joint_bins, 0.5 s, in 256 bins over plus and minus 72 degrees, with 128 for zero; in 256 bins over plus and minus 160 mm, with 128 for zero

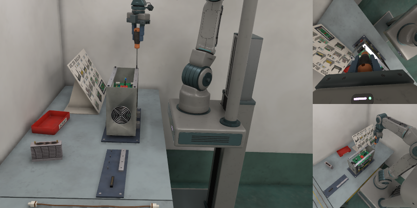R joints 139 19 122 108 -16 82 114, 340 -186 406, -1 0 -100, -79 61 0, 33. Torso joints 505. Base. Camera 320 1250 639, -6 -92 -38, -100 4 6

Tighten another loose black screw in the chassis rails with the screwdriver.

128 129 129 126 128 130 128 53 128 128 128 128
